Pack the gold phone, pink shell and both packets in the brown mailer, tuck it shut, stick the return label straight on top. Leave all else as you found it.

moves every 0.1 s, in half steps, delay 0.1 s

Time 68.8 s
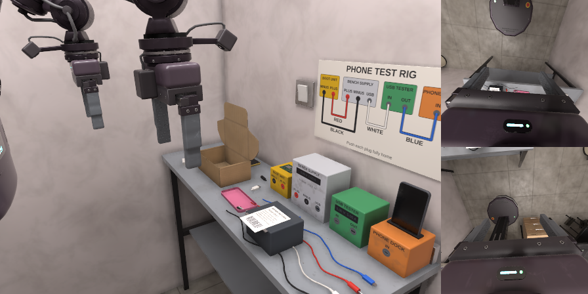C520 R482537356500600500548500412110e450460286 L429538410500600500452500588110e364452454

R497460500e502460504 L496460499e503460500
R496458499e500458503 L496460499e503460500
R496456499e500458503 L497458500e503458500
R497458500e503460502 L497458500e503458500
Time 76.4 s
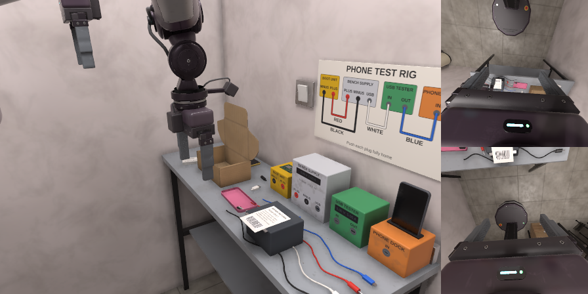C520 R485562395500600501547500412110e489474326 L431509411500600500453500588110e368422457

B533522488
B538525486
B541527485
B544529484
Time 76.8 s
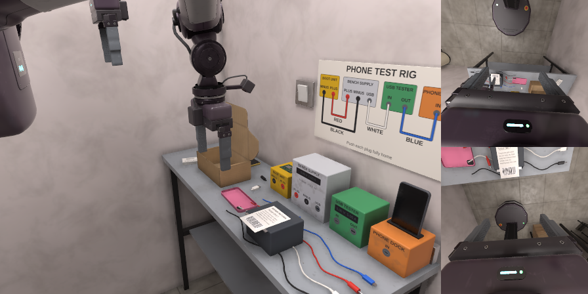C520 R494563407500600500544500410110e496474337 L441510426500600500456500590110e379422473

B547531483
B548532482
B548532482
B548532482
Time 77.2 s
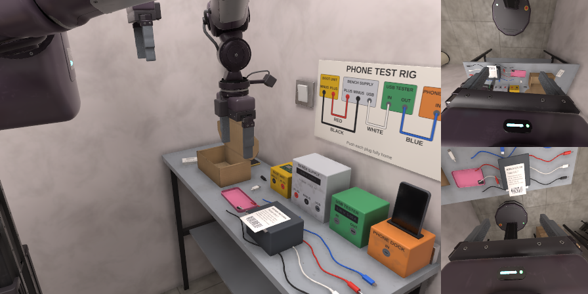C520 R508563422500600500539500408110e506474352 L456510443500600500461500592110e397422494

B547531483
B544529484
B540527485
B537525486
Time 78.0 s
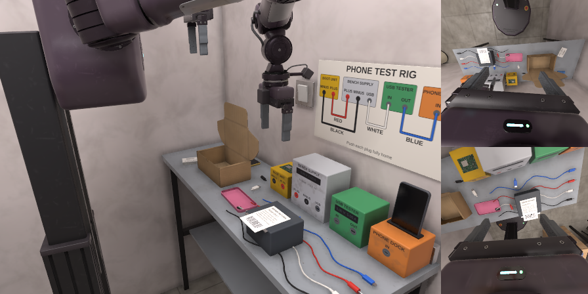C520 R534563447500600500531500405110e525474376 L485510473500600500469500595110e429422528

B507505497
hold
hold
hold
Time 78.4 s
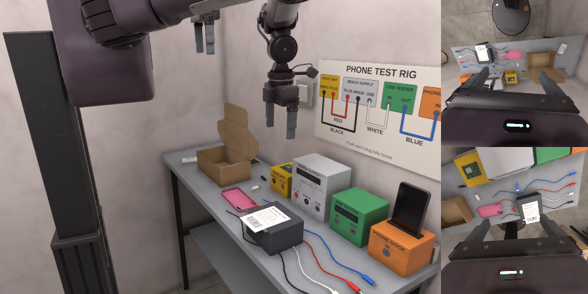C520 R537563450500600500530500405110e528474379 L488510476500600500470500595110e433422532

hold
hold
hold
hold
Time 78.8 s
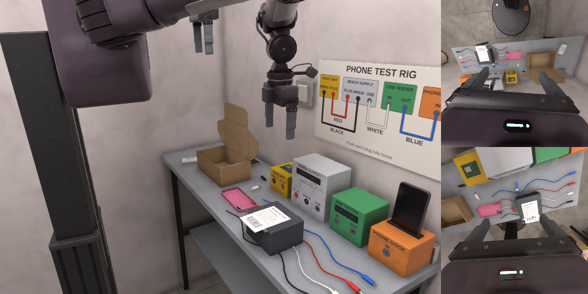C520 R537563449500600500530500405110e528474379 L487510475500600500470500595110e434422531

hold
hold
hold
L507510515495490504476e519516519
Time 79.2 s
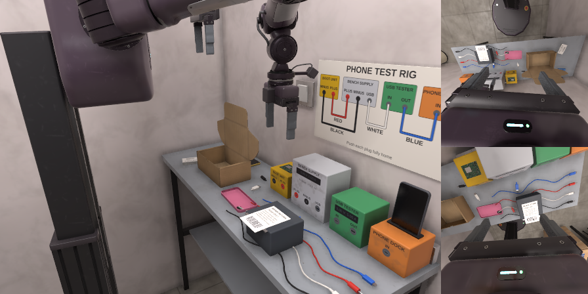C520 R537563449500600500530500405110e528474379 L488510475500600500470500595110e433422532

L518524536490476507500e531532542
L530538554484464508500e526544556
L533546566480456510500e517554565
L535548570476452512500e513574577
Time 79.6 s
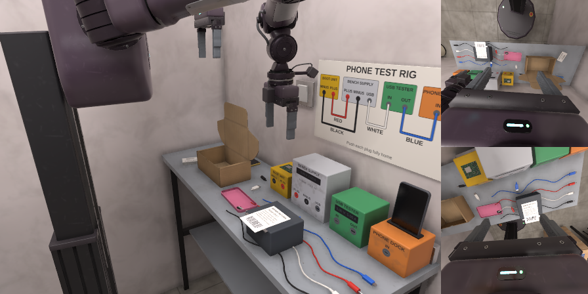C520 R537563449500600500530500405110e528474379 L492515482496600492455505589093e437428540

L538548570476448509500e503578574
L538550570478448506500
L540548571482452504500e492566551
L542548571486454502500e496566542
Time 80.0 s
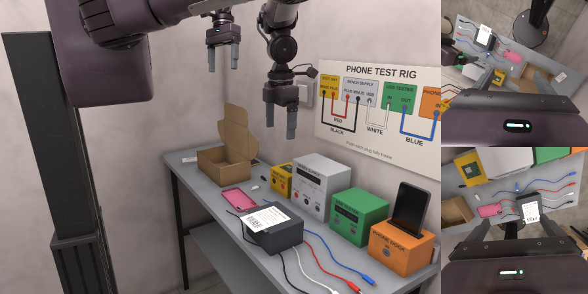C520 R537563449500600500530500405110e528474379 L501526498495596472424515563086e437444555

L544550572490456503500e500564534
L544550575493458502500e503558527
L544548575494460501500e503546520
L544550575498460499500e507542515
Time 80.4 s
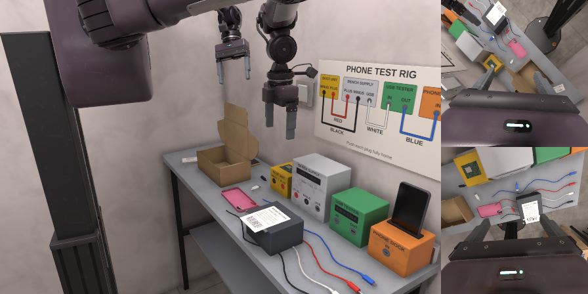C520 R537563449500600500530500405110e528474379 L511538515504593463407517532086e436458564

L543550576503462500500e513536509
L543550576504466501500
L543552574507468500500
L538558573509468502500
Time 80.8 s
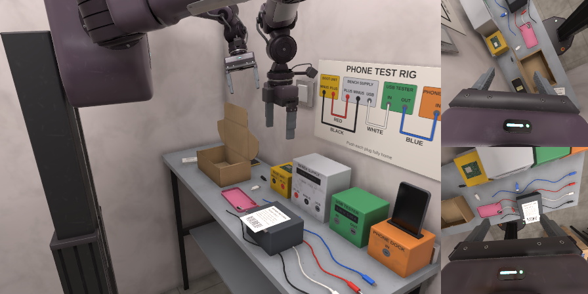C520 R537563449500600500530500405110e528474379 L521549533514593465401516504086e437466566

L531564570509470502500
L515574561506472505500e531536498
L499582552507474508500e532540496
L490588545507478510500e534538495
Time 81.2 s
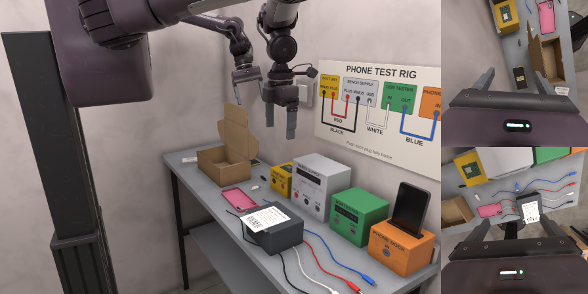C520 R537563449500600500530500405110e528474379 L527565549518595474403513482086e443472566

L484590538509480512500e535536493
L482592534509482512500e541536488
L481594533511482513500e540546490
L481596533513484512500e542556484
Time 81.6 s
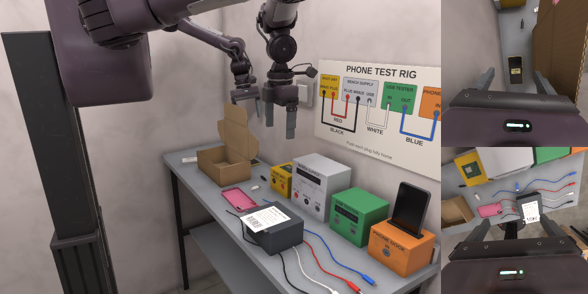C520 R537563449500600500530500405110e528474379 L524585559512598482406506467086e449480565

L480596530513486512500e544558478
L485590527516488512500
L489584522517490510500
L493564512512494507500
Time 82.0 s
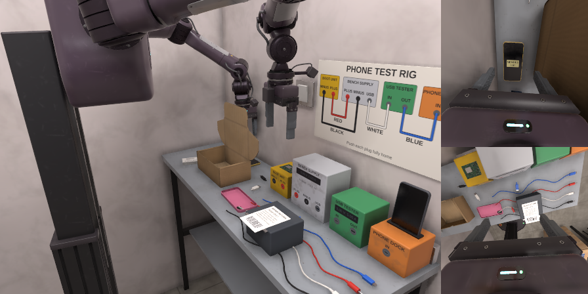C520 R537563449500600500530500405110e528474379 L521607567504600493410500457086e458492561

L495542506509496504500
L499520502
hold
L497496498501500498500
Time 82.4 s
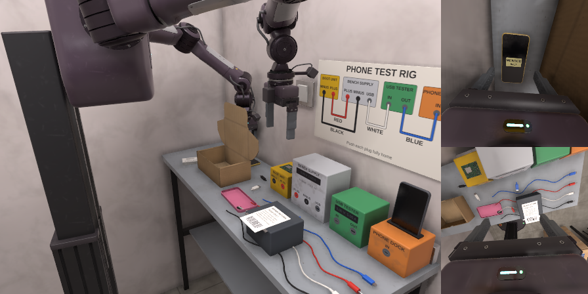C520 R537563449500600500530500405110e528474379 L520618569500600499411499454086e464499556

L497496498
hold
hold
hold
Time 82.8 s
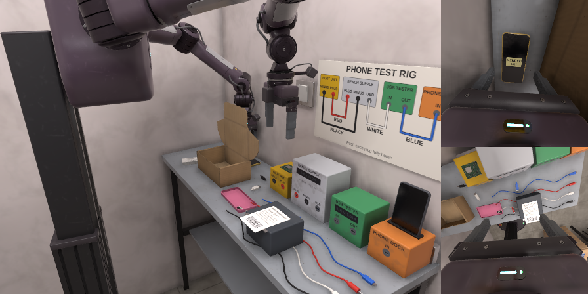C520 R537563449500600500530500405110e528474379 L520618569500600500411500454086e463499556

L498496496
L496494495
hold
hold
hold
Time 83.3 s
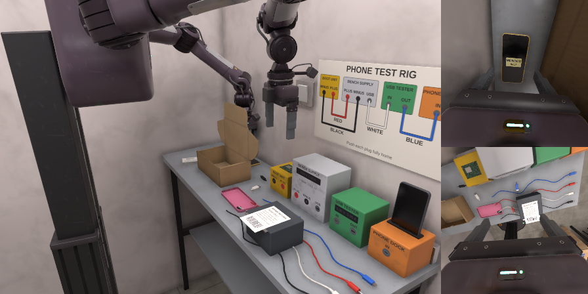C520 R537563449500600500530500405110e528474379 L520618569500600500411500454086e463498557

L498516496
L501534496
L502546497
L502548497
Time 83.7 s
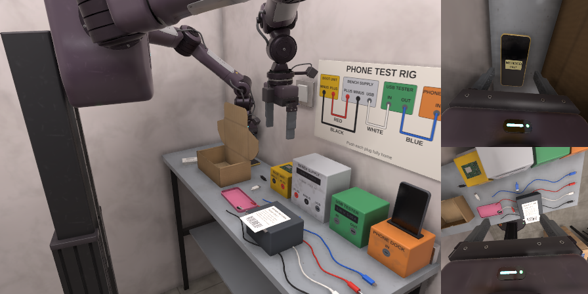C520 R537563449500600500530500405110e528474379 L520623568500600500411500454086e465501555

L501542496
L500530497
L498524496
L497518498
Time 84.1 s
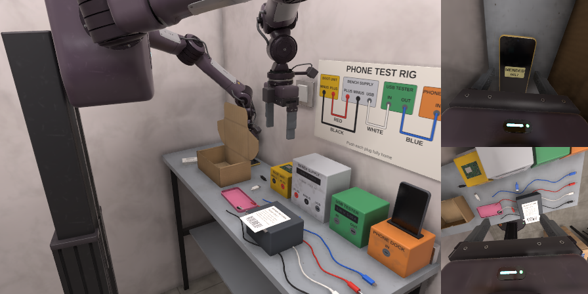C520 R537563449500600500530500405110e528474379 L521632568500600500411500454086e468509549

L497508498
L497504498500500500472
hold
hold
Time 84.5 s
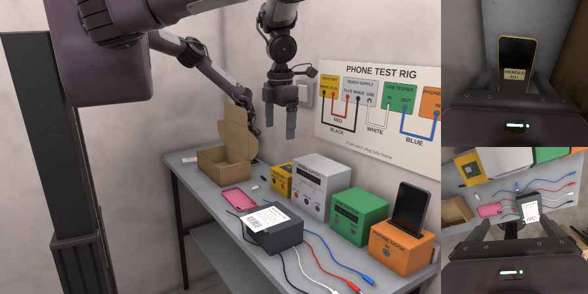C520 R537563449500600500530500405110e528474379 L521634568500600500411500454086e469512547

hold
hold
hold
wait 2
L494482498
